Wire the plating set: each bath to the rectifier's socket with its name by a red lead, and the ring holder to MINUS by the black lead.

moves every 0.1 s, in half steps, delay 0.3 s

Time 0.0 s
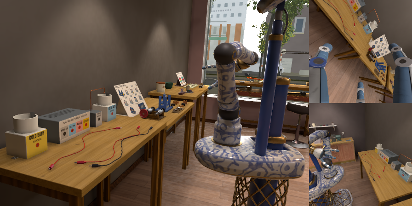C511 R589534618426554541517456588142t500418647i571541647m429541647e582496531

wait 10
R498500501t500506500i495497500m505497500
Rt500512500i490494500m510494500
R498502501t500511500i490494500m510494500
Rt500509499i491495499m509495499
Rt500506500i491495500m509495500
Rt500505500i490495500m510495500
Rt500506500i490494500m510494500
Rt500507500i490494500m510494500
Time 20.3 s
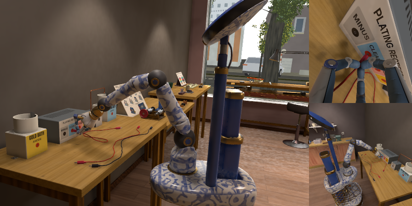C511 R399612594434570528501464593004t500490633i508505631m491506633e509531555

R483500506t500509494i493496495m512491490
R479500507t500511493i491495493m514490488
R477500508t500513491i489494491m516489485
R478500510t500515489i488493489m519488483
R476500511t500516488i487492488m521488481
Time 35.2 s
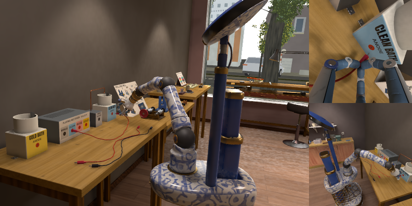C511 R445611698439574528502466594004t500490633i508505631m491506634e525544613

hold
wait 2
R494498500501498504500
R487496500502498506500
R489496500502498506500
R494496500501498504500
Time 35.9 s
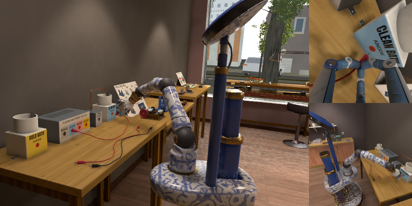C511 R444612698438574527500466594004t500490633i508505631m491506634e524545614

R498498501
hold
hold
hold
hold
R494500502
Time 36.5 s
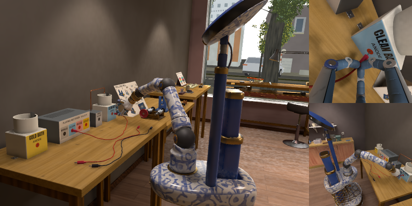C511 R442611698435571527500465594004t500490633i508505631m491506634e525546615

R491502503
R489506506
R492508507
R491504505
R491500503
R492498501
hold
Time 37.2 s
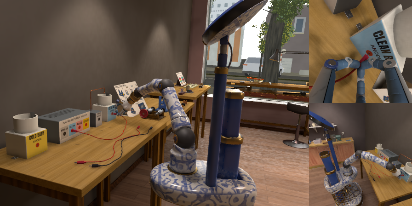C511 R440612699435571526500465594004t500490633i508505631m491506634e523548616

hold
hold
R494500502501500502500t500505497i498498499m505496496
R489500504t500509494i493495494m510493491
R485500505t500513491i488493490m516490486
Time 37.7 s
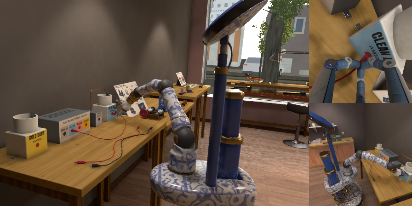C511 R439612700435571527500465594004t500490633i508505631m491506634e522549617

R481502507t500515489i486492488m519488482
R479502507t500516488i486492487m520487480
R477500508t500518486i484491485m522486478
R474500510
R472500510
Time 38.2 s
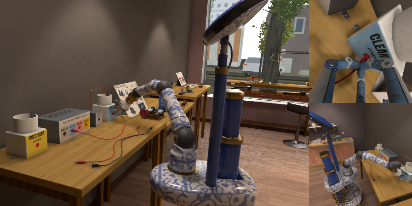C511 R437613701435571526500465594001t500490633i505503629m492506633e521550618

Ri485492486
hold
hold
R482500504
R492500501
R499500498
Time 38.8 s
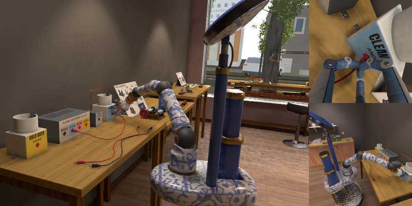C511 R437613701435571526500465594001t500489632i504501628m491505633e520551618

R503500497
R503500497
hold
Rt500517487i486491487m521486479
Rt500513490i490493491m517488484
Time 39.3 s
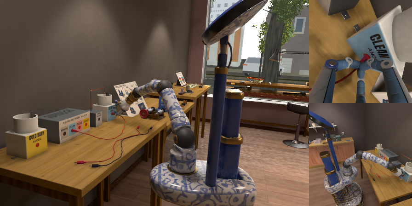C511 R437613701435571527500465594000t500491633i504503629m492506634e521550618

hold
Rt500514490i489493491m518488484
hold
R503500501
hold
hold
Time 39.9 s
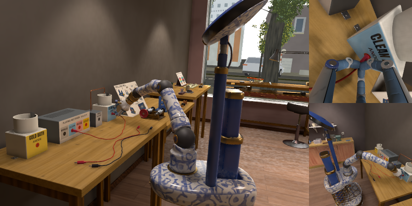C511 R438613700435571527500465594000t500491633i504503630m492507634e522549617

R502498499
Rt500508492i494496494m512491488
Rt500497497i504502500m500497495
Rt500490499i512506502m491502498
Rt500489500i512507503m490503499
Rt500490501m491504501
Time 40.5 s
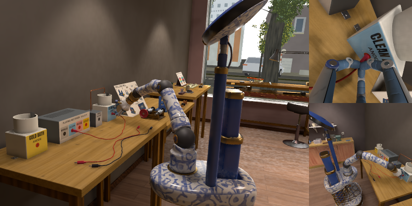C511 R438613700435571527500465594000t500491633i505503630m493507634e522549617

Rt500496500m496503501
Rm499501500
Rt500501500
R502500499
R504496499
R509488497500506500500
R517478494500512500500
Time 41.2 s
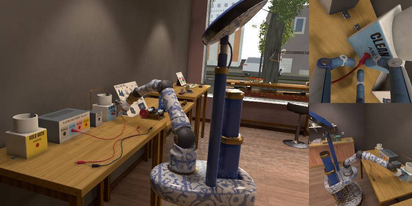C511 R438612700435571527500465594024t500479632i517510633m483510632e522549617

R522470486500520500500
R528472477499528498500
R533478469499534496500
R534486460496536495500
R537492455495538493500
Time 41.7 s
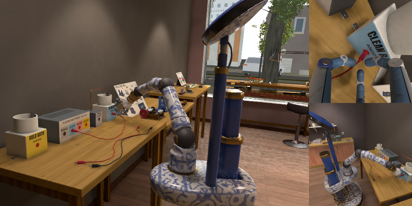C511 R441609699437571532508465593024t500480633i517510633m483510632e523544613

R535498451495538493500
R535502449495540493500
R535502451494540494500
R535502449494540494500
R535502451494540494500
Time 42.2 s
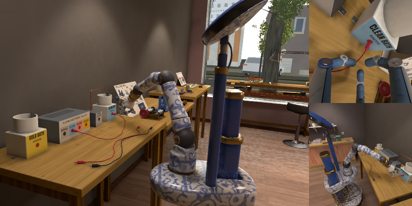C511 R451606689452574548536467587024t500480633i517510633m483510632e522533594

R535502449494540494500
R535502451494540494500
R535500451492540496500
R535502451492540496500
R535502449492540496500
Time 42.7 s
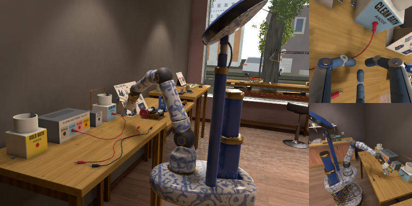C511 R461606677474578556563470572024t500480633i517510633m483510632e517528577

R535504449492540496500
R535512451492540496500e498498471
R535518451492540496500
R534526452493538498500
R530528455493534498500
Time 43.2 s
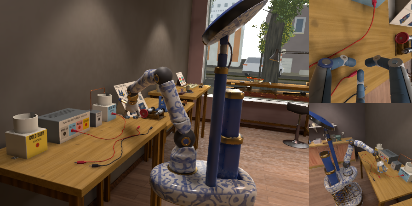C511 R470607664495582556584473548024t500480633i517510633m483510632e517527565

R524524468496526499500
R516516479497516499500
R509508488497508499500
R504504492497504499500
R501502497
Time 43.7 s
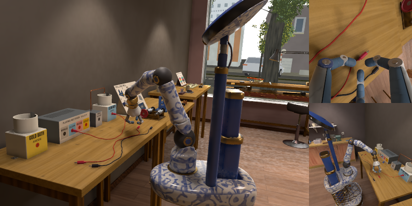C511 R479614652511585551594475521024t500480633i517510633m483510632e515527560

hold
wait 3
R498500501
hold
hold
hold
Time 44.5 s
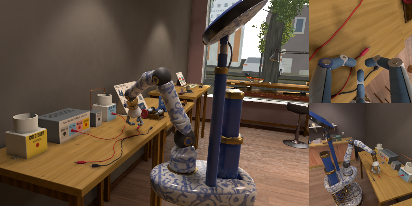C511 R480615650514586549595474518024t500480633i517510633m483510632e515528559

R502508512500496500500
R505520526500494500500
R508530533502492499500
R510534533503490501500
R507534521
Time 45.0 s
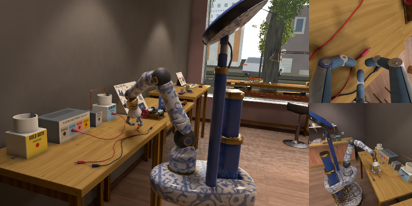C511 R480616652513586549595474520024t500480633i517510633m483510632e514528560

R503530509
R499520503
R500512500
hold
Rm499499501
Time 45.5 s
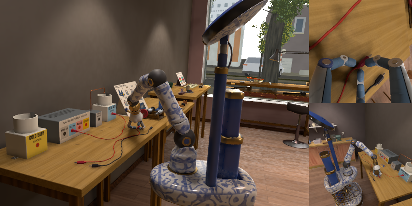C511 R482624658510585551594474524023t500481632i517510633m483510632e509530563

Rt500498502
Rm498499502
Rt500501502i497498500m500498502
Rt500504501i496497500m503497501
Ri496497500
Rt500504501i499500500m503496501
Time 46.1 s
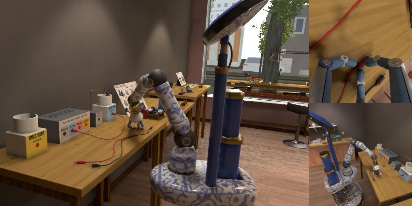C511 R481624658510586550594476524022t500481632i517510633m484511632e509530564

Rt500504500m503496500
Rt500504500m504496500
R502510499499500498500t500500499i498499499m501498499
Rt500501499i494498498m503497497
R501508502t500500499
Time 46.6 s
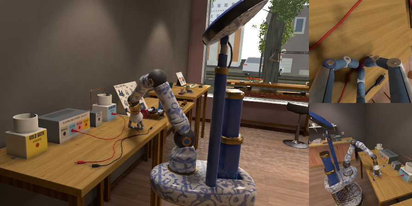C511 R481624658510586551594475524013t500487632i516509632m489508633e509530564

Ri494498498
hold
Rt500501500
hold
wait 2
R500502500m502497499
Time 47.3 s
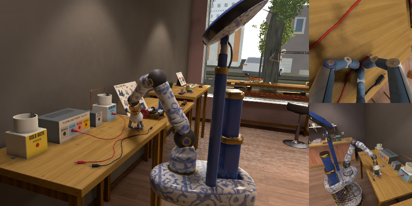C511 R482624657510586551594475524009t500489631i513507629m490507631e509530564

R500494500502498499500
R500478500506492498500
R498460501510484498500t500502499i498499500m503498498
R499446498514478497500i497498500m504497498
R499444498516476498500i498499500
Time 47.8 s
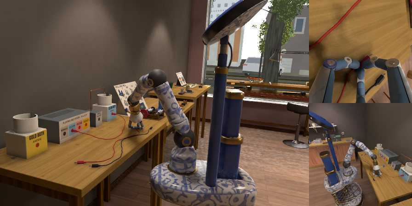C511 R482624658510585551594474524007t500489631i511506629m491506631e509530563

R499460498513482500500t500503498i497498499m505497496
R498478501506490500500t500505498i496498499m506496496
hold
hold
Rt500505497i498499499m507495495
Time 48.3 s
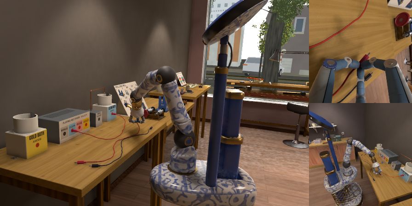C511 R481612658502579561588470537005t500489632i509505630m491506632e520525559

hold
R499498498500498500500t500504498i499500500m506495496
R489496493500494500500i500500501m505495496
R478494487500488500500m505496497
R461488476500480500500t500503498i501500501m504496497
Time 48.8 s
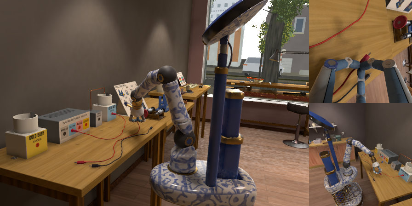C511 R481611658501579562587469538002t500490632i506504629m492506632e521525559

R448484468498472501500
R436484459498466501500t500502499i502501502m503496498
R431488457498464501500
R428490454497462499500m503497498
R426494454497462499500
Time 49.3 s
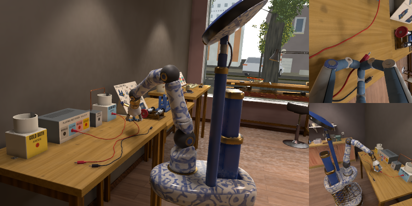C511 R473609653493579561581469550002t500490632i506504630m492506633e525524559

R426498454498462501500t500502499m502497498
R428500454498462501500
R428498454498462501500
R428500454498462501500i502501501m502498498
R428500454498460501500
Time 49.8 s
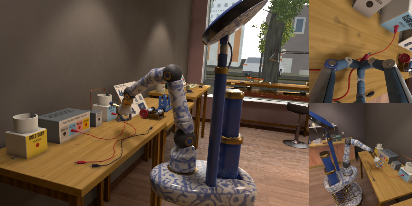C511 R454607641474580554560470574003t500490633i507504630m492506633e527523560

R429500456498460501500
R429502458499462498500i501501501
R430506459499462498500
R434514471498464501500
R443520484498468501500t500501499
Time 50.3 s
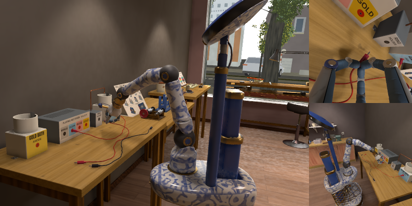C511 R434607629457581541531470590004t500490633i508504631m492506634e523524561

R460520495498478501500
R475516501498484501500
R488510502
R494504502501496502500
hold
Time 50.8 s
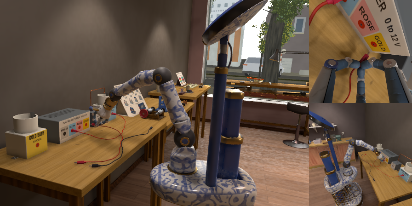C511 R418611622449581527504470595004t500490633i508505631m492506634e515528566

hold
hold
R500500500
hold
hold
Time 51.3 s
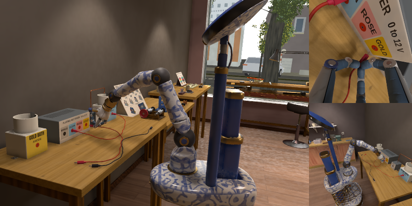C511 R417612622447581525500470596004t500490633i508505631m492506634e514528568

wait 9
R492498503501504502500
R486494503502506506500
R485496501502506506500
R492496501501506504500
R494498502
hold
hold
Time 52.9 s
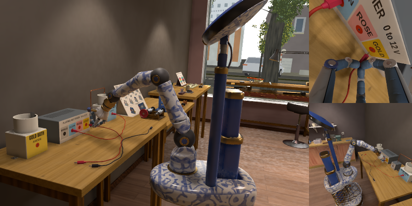C511 R414611623446579528504470595004t500490633i508505631m492506634e512529567

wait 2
R497500503503498501500
R493502505503498503500
R492506507
R493508509501500502500
R491506510
